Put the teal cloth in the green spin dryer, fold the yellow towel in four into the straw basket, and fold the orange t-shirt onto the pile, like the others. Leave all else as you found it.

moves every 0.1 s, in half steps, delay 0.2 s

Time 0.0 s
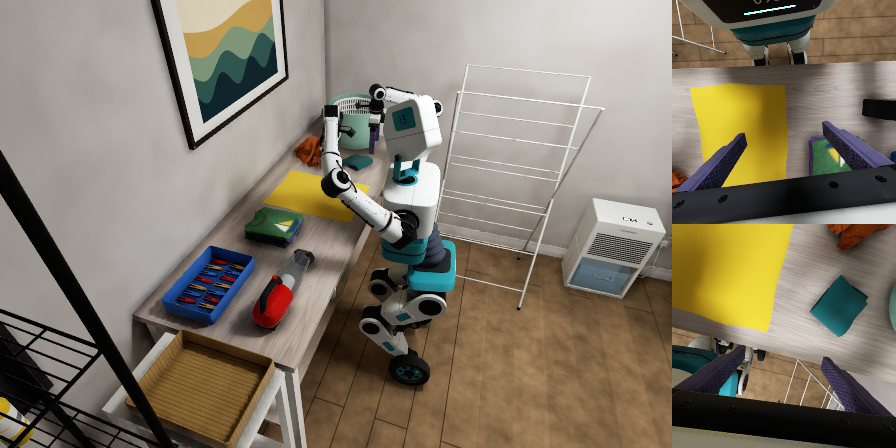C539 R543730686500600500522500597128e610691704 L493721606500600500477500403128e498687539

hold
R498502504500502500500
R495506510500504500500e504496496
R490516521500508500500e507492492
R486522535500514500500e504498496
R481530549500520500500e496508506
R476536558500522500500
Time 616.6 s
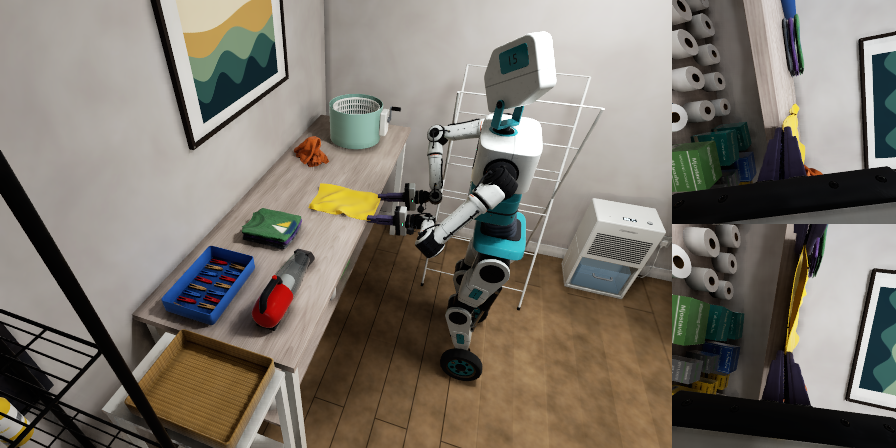C539 R548777647403514520486401503003e619716688 L532777604405513528487401504002e582738518

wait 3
R500496500498500498500 L498496500498500498500
R500490500e509498515 L498488500
R498478502498500496500e516498525 L498478500498500496500
R498470502496500496500e520494531 L498470500498500494500
R496458502494500494500e520486535 L496460502497500492500
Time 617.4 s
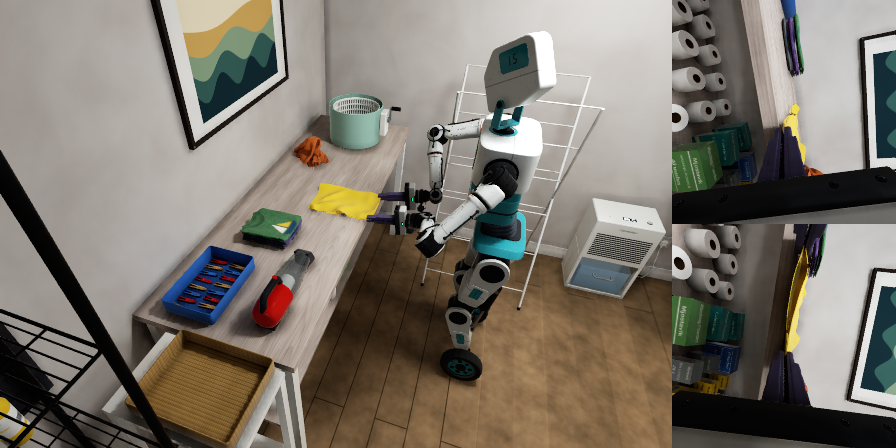C539 R548776647403516520485401504003e620715691 L532775604405515528486401505002e581737517

R494452504495500492500 L494454502497500492500
R492452503495500492500 L492452501497500490500
R490452503497500492500 L490452503497500490500
R488452505497500490500 L490452503495500490500
R488452505495500488500 L490452505495500488500
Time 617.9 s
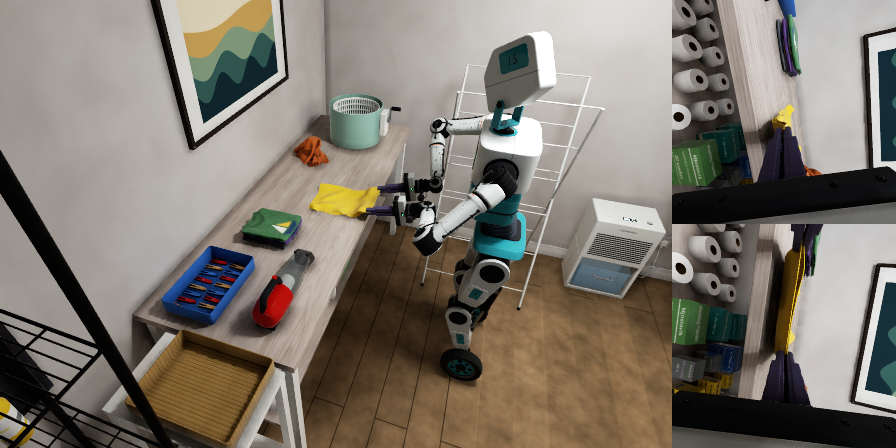C539 R546764648405524519478403508003e623708698 L531764605407524528478403508002e577731514

R488454505495500488500e501450516 L488452505497500488500e478466502
R488454505497500488500e499448512 L488452503497500488500
R488452505497500488500 L488454503495500488500
R490452503495500488500 L488454505495500488500
R490452503495500488500 L488452505497500488500
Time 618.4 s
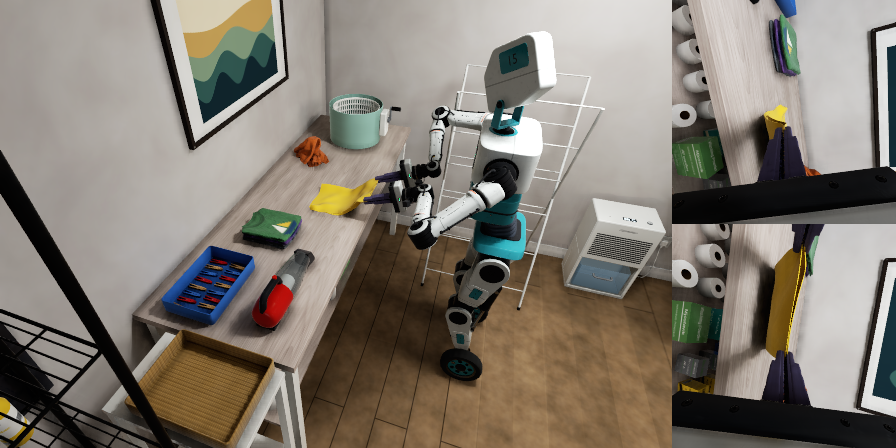C539 R543751649408535518467406511003e624695703 L528751606410535527467406512002e572722515

R490452505497500490500 L490450503497500490500
R490452505497500490500 L492452503495498490500
R492452503497500490500e508452507 L492452503495498490500
R494450506497500490500 L494450506497500490500
R494450504497502490500 L494450504497500490500
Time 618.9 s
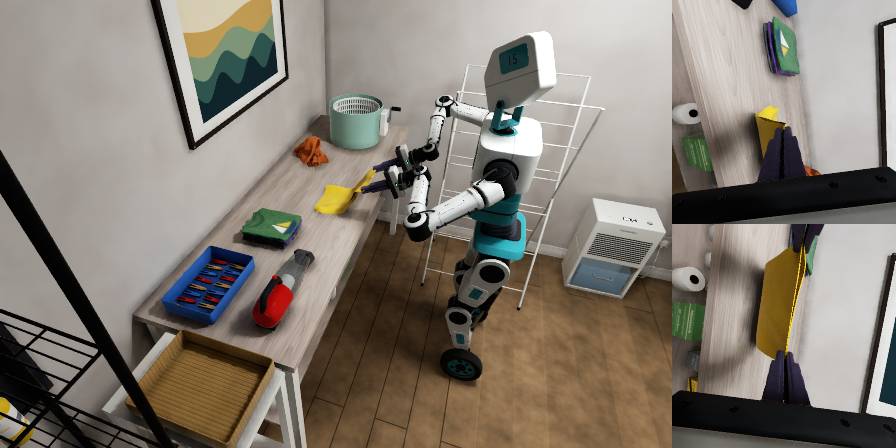C539 R540736650413546516456411515003e626683706 L524736607415547524456412516002e567715518

R494450504497502490500 L494450504497498492500
R494452504497500492500 L494452504497498492500
R496450506497500492500 L496450504497500492500e487462517
R496448506497500492500 L498448504497500490500
R496448504497500490500 L498450504497500490500
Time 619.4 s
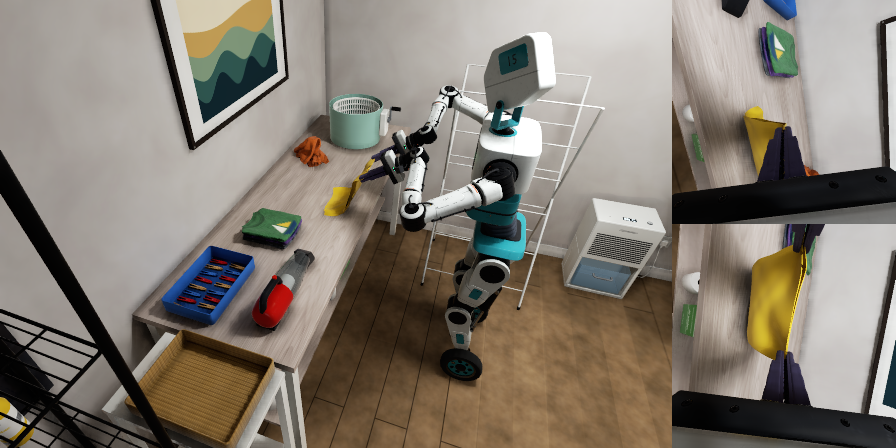C539 R538725651417553515449416518003e629673707 L523724608419554522449416518002e563706522

R498450504497500490500 L498452504497500492500
R502450502497500492500e510466497 L500450502497498492500
R506450502496500494500e512466497 L506450502496498494500
R512450501498500494500 L512450501496498494500
R516452501498500494500 L516450499496500494500e493456512
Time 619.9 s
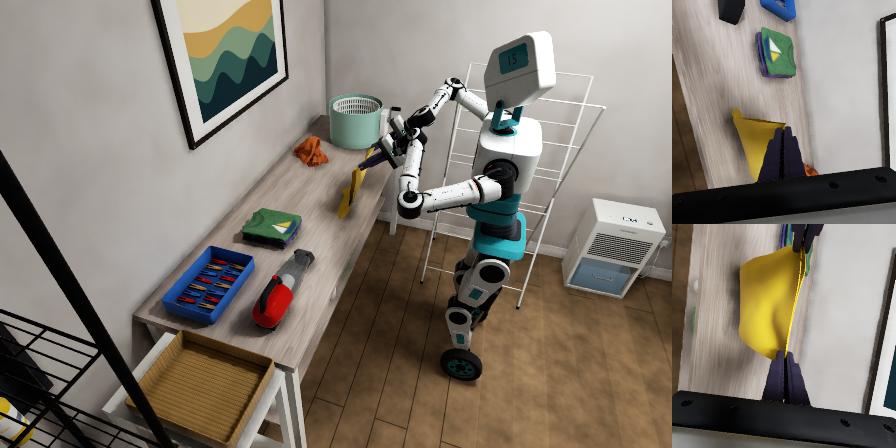C539 R538711652422561513442421521003e632664706 L522710609424561520442421521002e561697528

R518452501498500494500 L518450499498500496500e495442508
R520452499498500494500e508486501 L518452499498498496500e498438506
R520452499e512474499 L520452499496498494500e500438506
R520454501498502496500e516468497 L522454500496500494500e504440504
R524456498498500494500 L526456498498500496500e506442502
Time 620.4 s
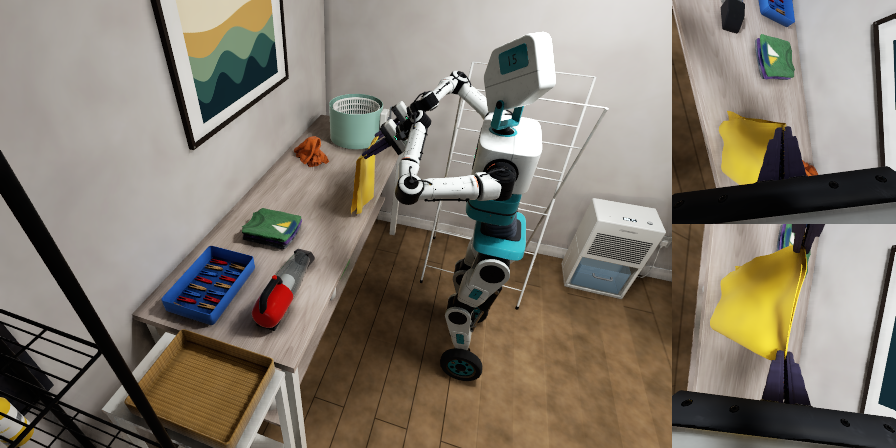C539 R542697651425565511438425522003e635657706 L527697609426565518438424522002e560683531

R530460496498500494500 L530460496498500496500e508444501
R534466494498500496500 L535466492498498496500e510446501
R541472493 L541470491498498496500e510452499
R545476491498500498500 L545476491e512452497
R547482489498502496500 L547480491498500498500e514452495
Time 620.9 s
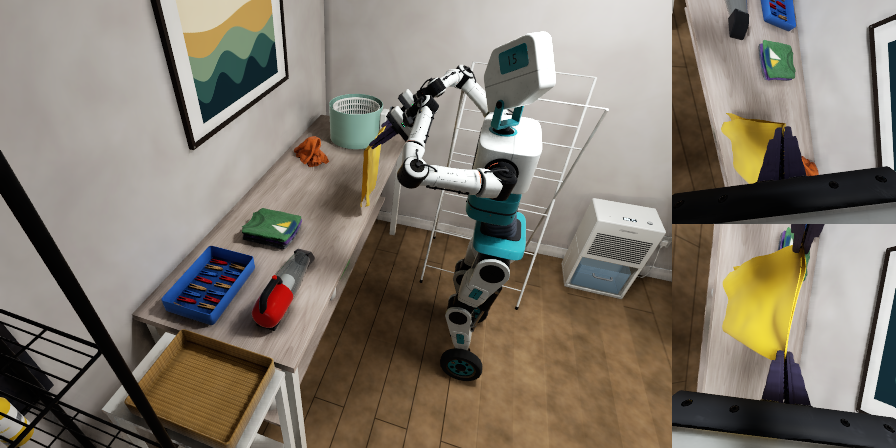C539 R550687651428568510435428523003e640651706 L535687608429568516435427523002e562668531

R541486491 L541484489496500496500e514456495
R533488490500500496500 L533488490e515462493
R523490494 L524492496e514468495
R514494497 L514494497500498498500e510476497
R506496498 L506496498
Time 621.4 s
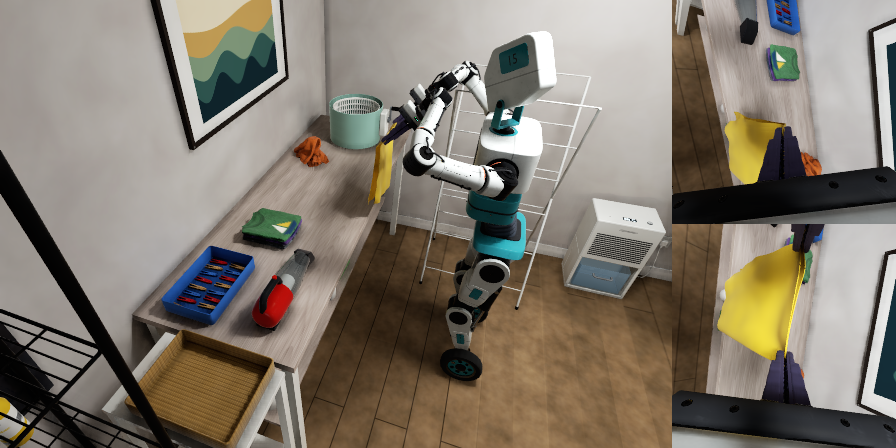C539 R561682648429570510433429524003e643648706 L545682605430570514434429524002e566657529

hold
R500502500
hold
hold
hold
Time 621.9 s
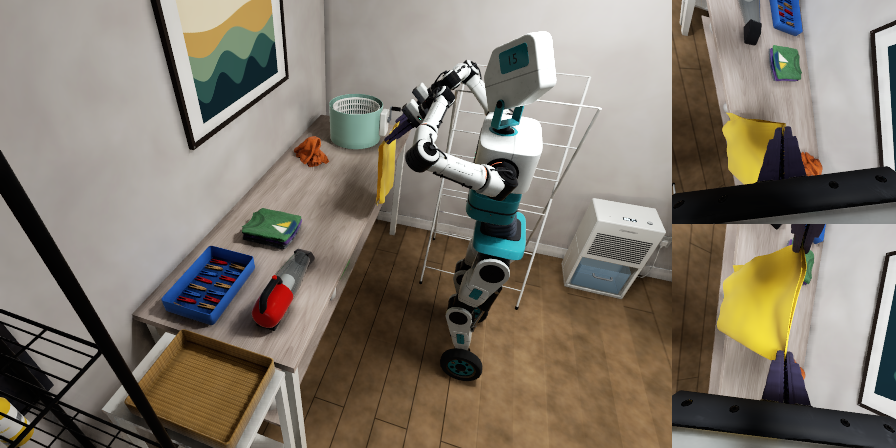C539 R562682648430570510433429524003e644648706 L547681605431571514433430524002e566655529

hold
hold
hold
hold
hold
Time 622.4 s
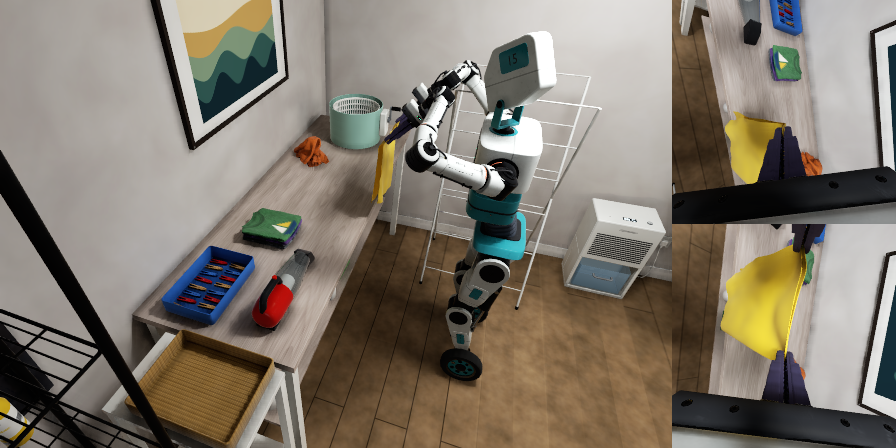C539 R562682648430570510433429524003e644648706 L547681605431571514433430524002e566655529

hold
hold
hold
hold
hold
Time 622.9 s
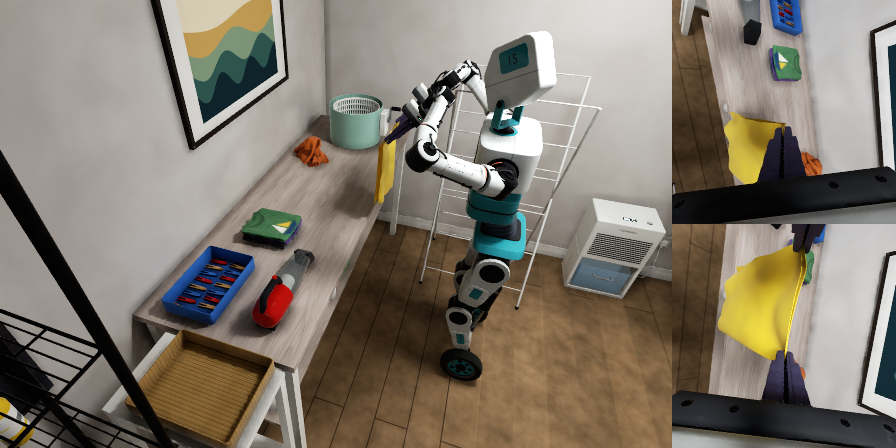C539 R562682648430570510433429524003e644648706 L547681605431571514433430524002e566655529

hold
hold
hold
hold
hold
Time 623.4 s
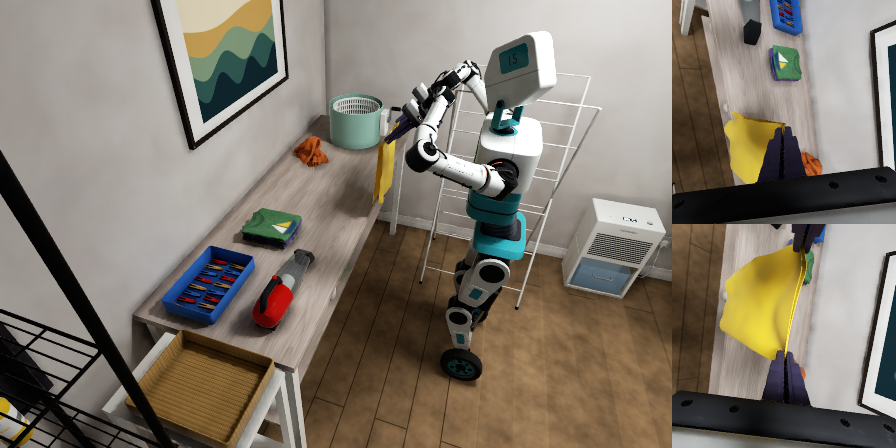C539 R562682648430570510433429524003e644648706 L547681605431571514433430524002e566655529

hold
hold
hold
hold
hold
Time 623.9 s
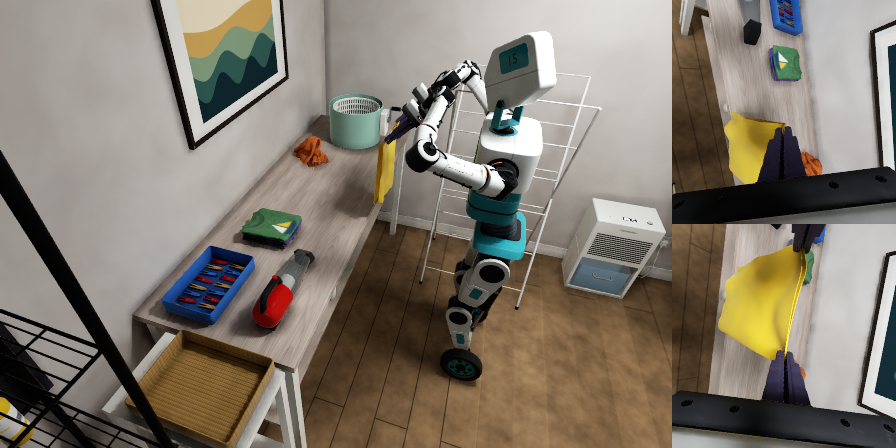C539 R562682648430570510433429524003e644648706 L547681605431571514433430524002e566655529

hold
hold
hold
hold
hold
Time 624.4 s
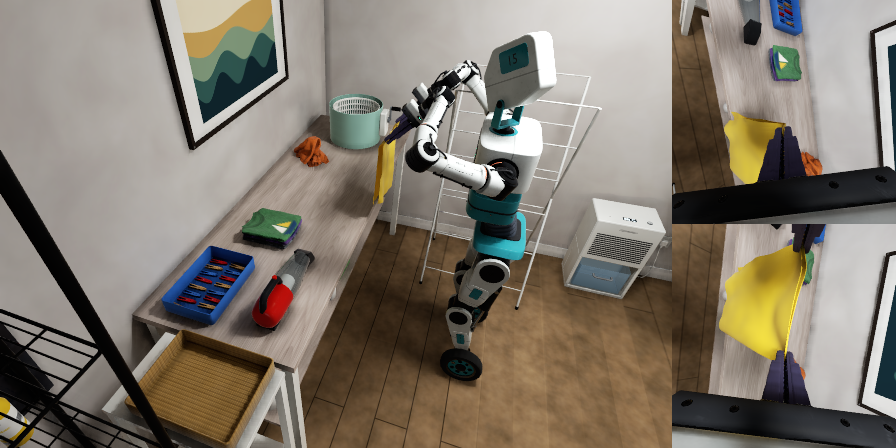C539 R562682648430570510433429524003e644648706 L547681605431571514433430524002e566655529

hold
hold
Re521476493
Re537454487
Re541448483
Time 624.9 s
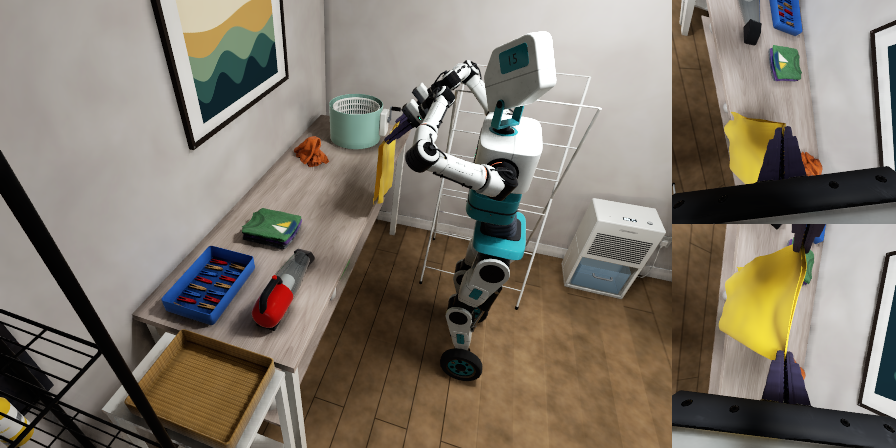C539 R562682648430570510433430524003e645646706 L547681605431571514433430524002e566656529

Re541450481
Re540452477
Re540454473
Re540454467
Re539454463
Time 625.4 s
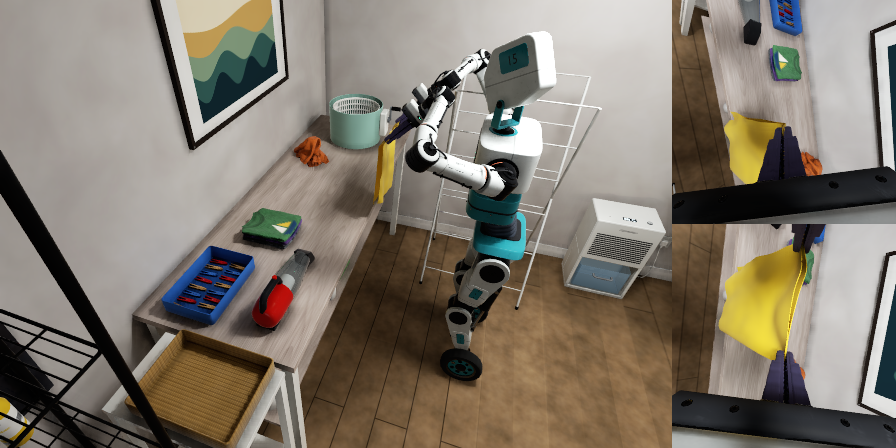C539 R562682648430570510433429524003e656632700 L547681605431571514433430524002e566655529

Re535458462
hold
Re509492491
hold
hold
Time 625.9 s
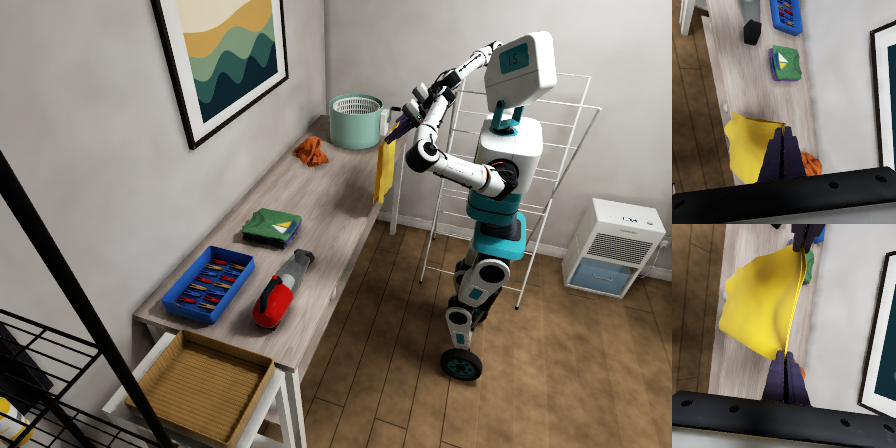C539 R562682648429570510433429524003e663624693 L547681605431571514433430524002e566656529

hold
hold
R500500500 B501500502
B502500508
B503500516
B504500523
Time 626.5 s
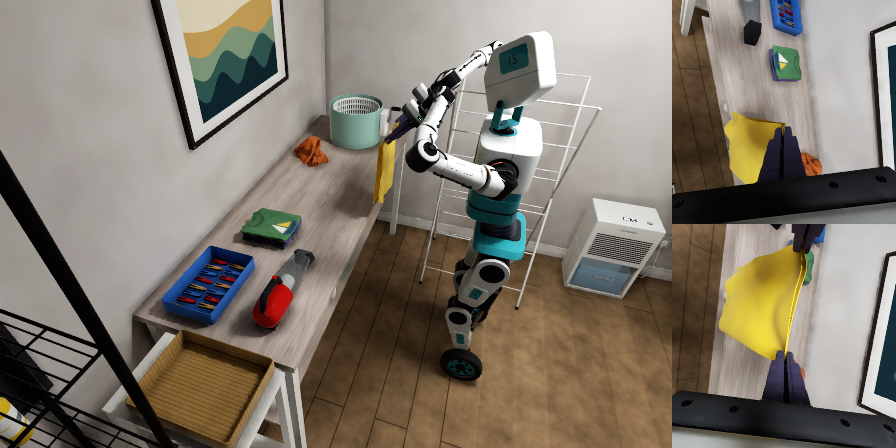C539 R561682647429570510433429523003e662624692 L546681604430571513433430523002e566656528

L500500498 B506500530
R498500498 B507500538
L498500498 B508500544
B509501550
L500500498 B510501556
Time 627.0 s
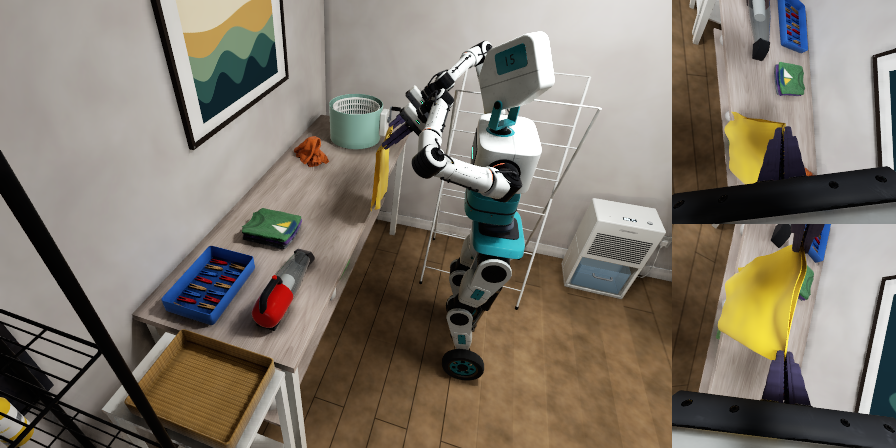C539 R550682632429570500430430513003e646624691 L542681587429571503430430513002e572656517

B511501562
R500500498500498500500 B512500566
B513501570
B514501574
L500500498 B515501578
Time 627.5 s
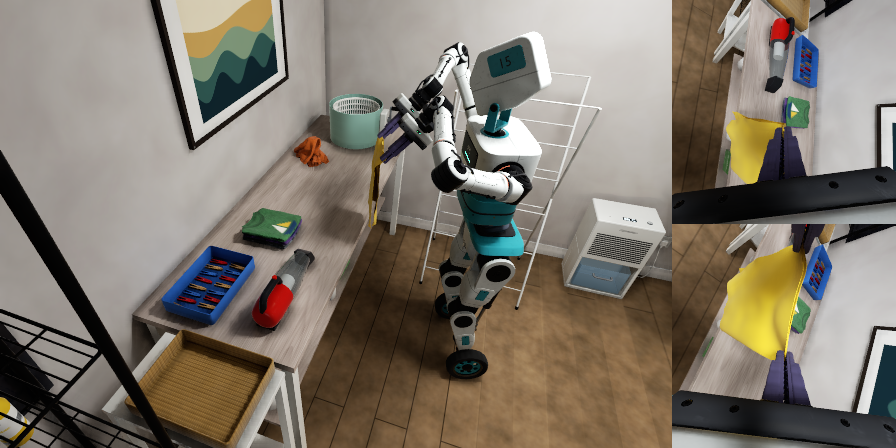C539 R537682602431570481429430495003e616624684 L540681557431571486429430496002e585656497

B515501580
B515501582
B515501583
B515501584
B515501583
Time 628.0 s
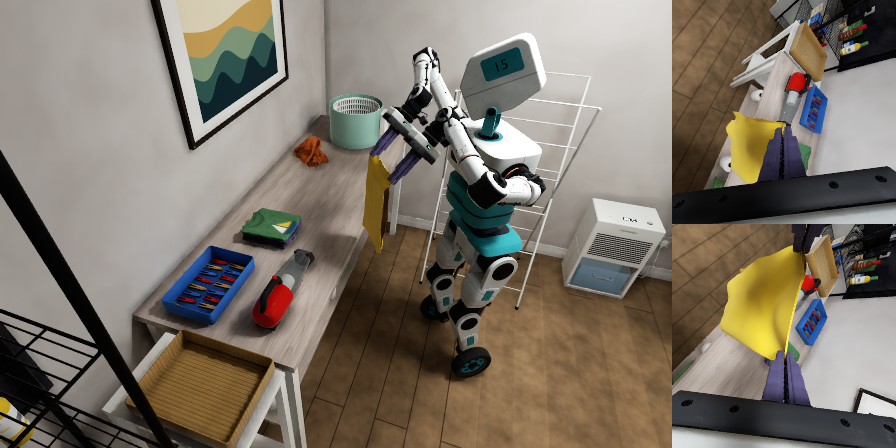C539 R531682562440570461434430474003e581624665 L547681520438571465434430474002e609656477

B515501582
B515501581
B515501579
B514501576
B513501572
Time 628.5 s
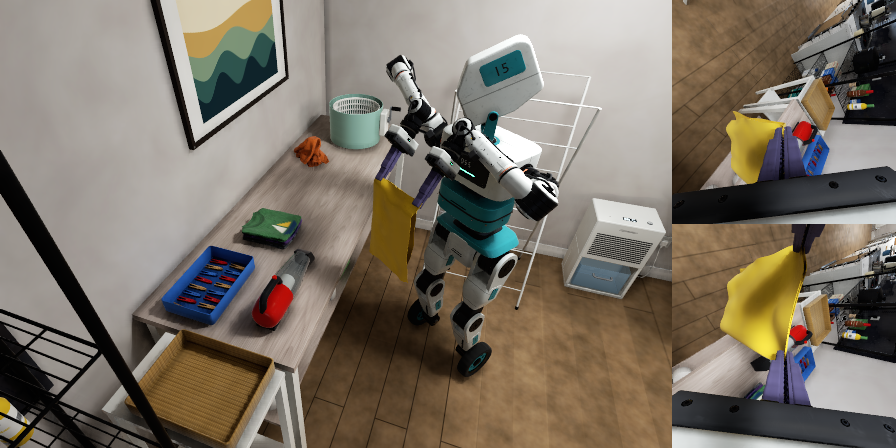C539 R536682527453570446444430457003e554624636 L564681490450571450444430457002e638656465

B512501568
B512501564
B511501559
B510500553
R500500502 B509500547
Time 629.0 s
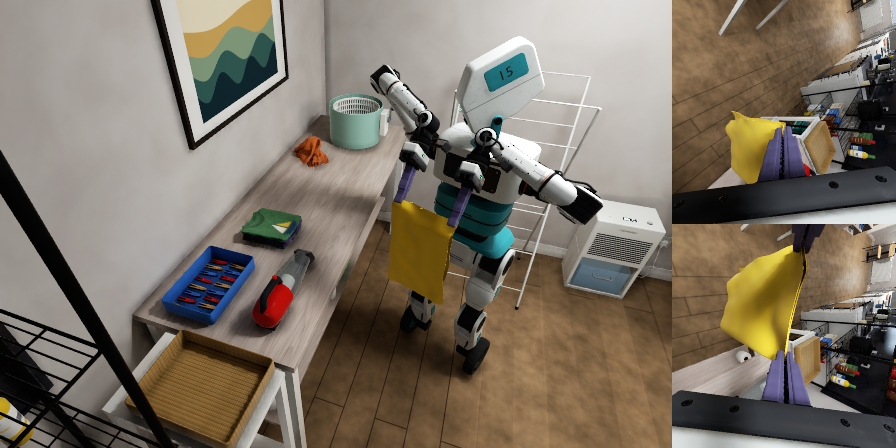C539 R549682496468570436456430444003e539624607 L585681468465571439456430444002e664656463

B507500541
L498500502 B506501534
B505500527
B504500519
R498500502 B502500512
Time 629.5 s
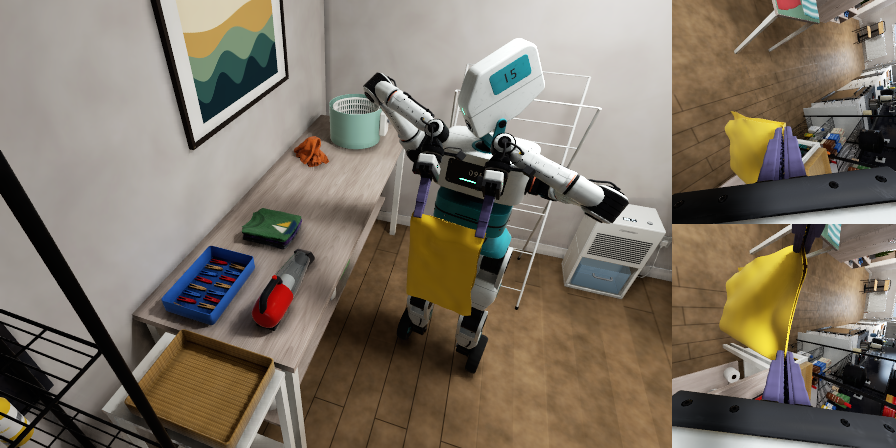C539 R561682480478570432466430438003e534624589 L601681458475571434465430438002e678656464

L498500502
B504500501
R498500502 B512500500
B521500500
B528500500
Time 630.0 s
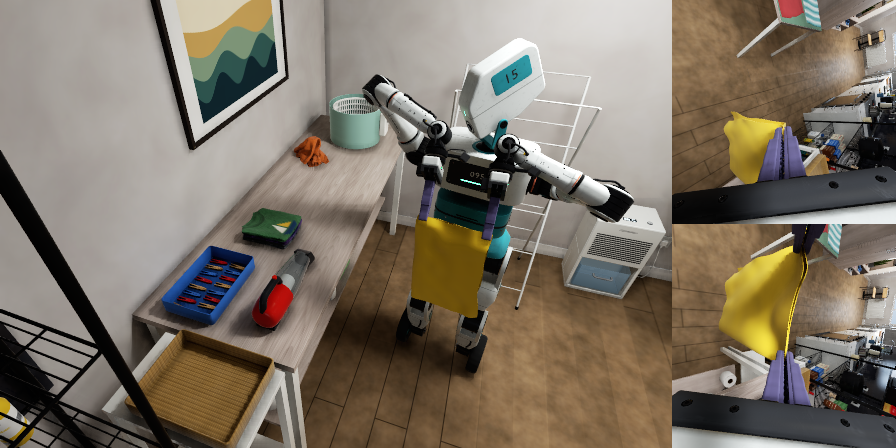C539 R561681478479570432467429438003e532624584 L601681456475570433466429438002e679656463

B536500500
B543500500
B549500500
B555500500
R500500498 B560500501
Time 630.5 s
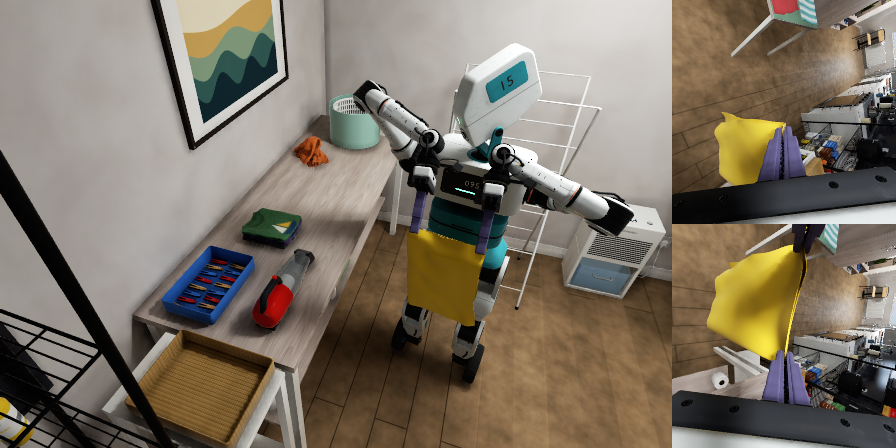C539 R551682460479570432466429438003e522624566 L591681438475571434466430438002e669656445

L500500498 B564500501
B567500500
B569500500
B570500500
B570500500
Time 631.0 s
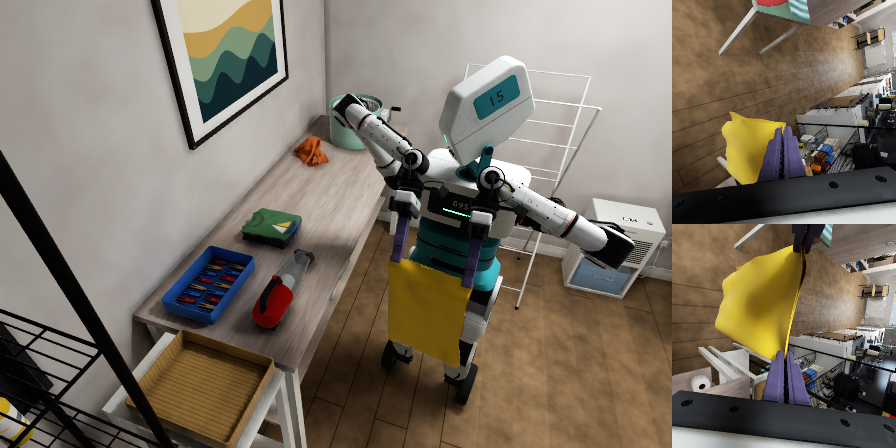C539 R534682428480570432467430437003e505624535 L574681407476571434466430437002e652656414

B569500500
B568500501
B565500501
B561500500
B557500500
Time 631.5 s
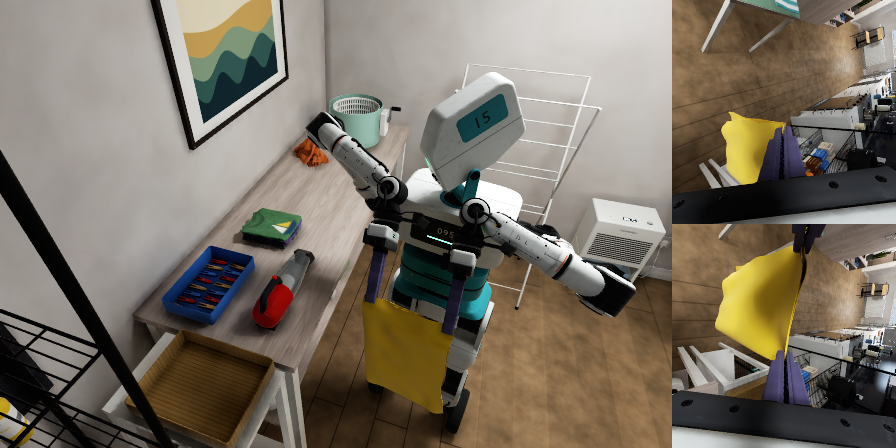C539 R515682395480570432467430437003e486624502 L555681374476571434466430437002e634656381

B551500500
B545500500
B538500500
B531500500
B523500500
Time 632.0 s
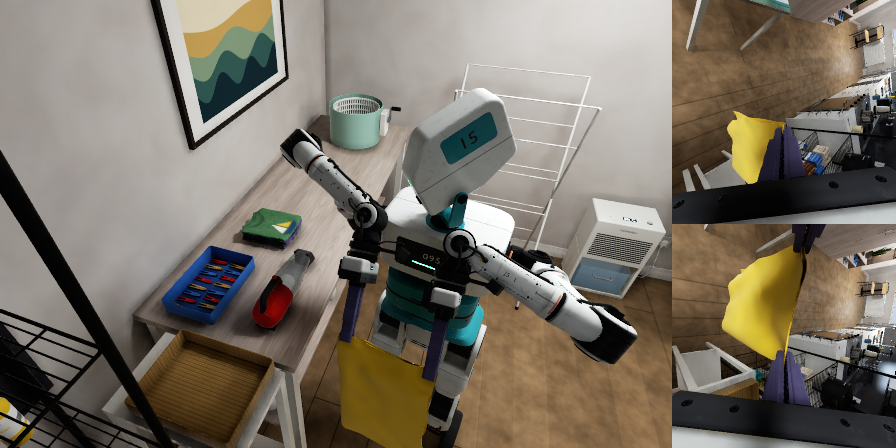C539 R502682372480570432467430437003e473624479 L542682350476571434466430437002e620656358

B515500500
B507500500
B503500496
B505500487
B509500476
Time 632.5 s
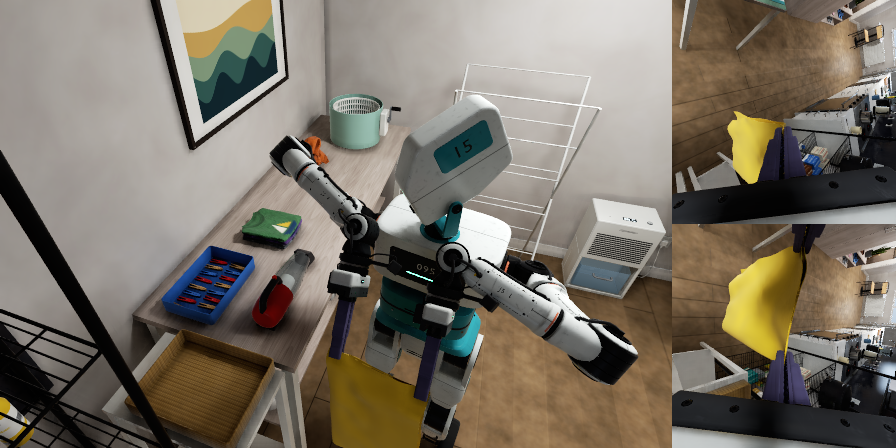C539 R498681366479570432466429438003e470624473 L538681344475571434466430438002e616656351

R496502498 L496502498 B514500465
R496502500500502500500 B519499455
B522499446
L496500500 B525499438
B527498432
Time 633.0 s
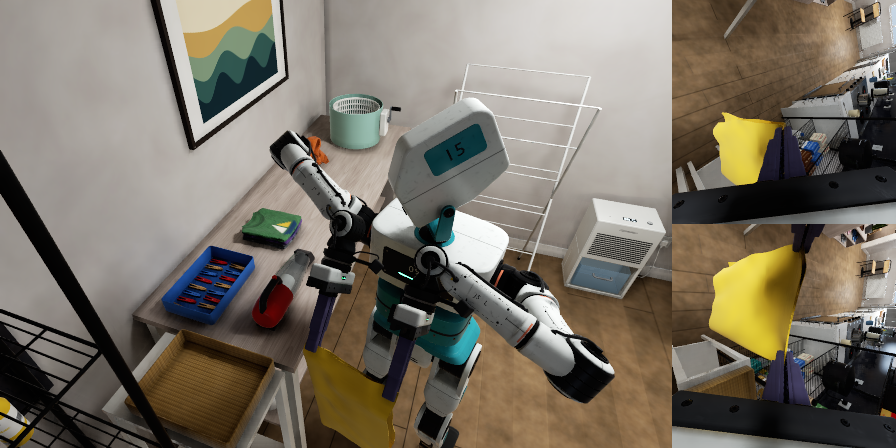C539 R481682371469570436457429444003e468624481 L517681344466571438458430443002e596656340

R498500500 B529498427
R498500502 L498500502498502500500 B530498424
B531498422
B531498422
B530498423
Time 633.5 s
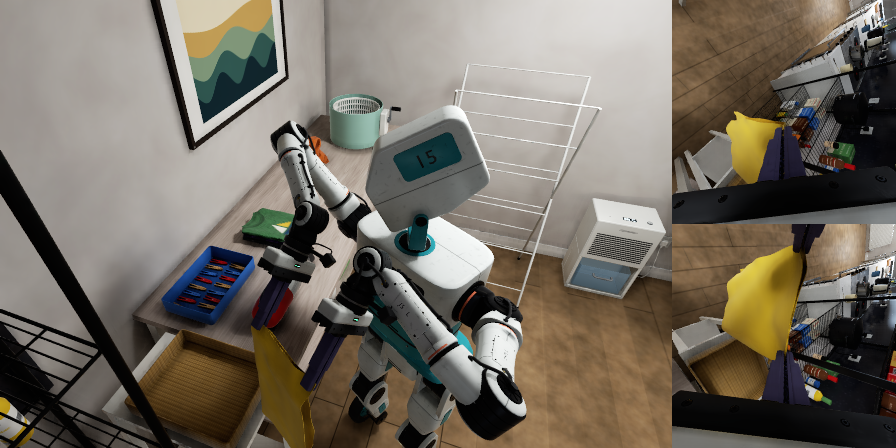C539 R450682388453570447444429457003e467624497 L477681351450570449443429458002e551655326

B529498426
B528498431
B525498438
B522499445
B518499453
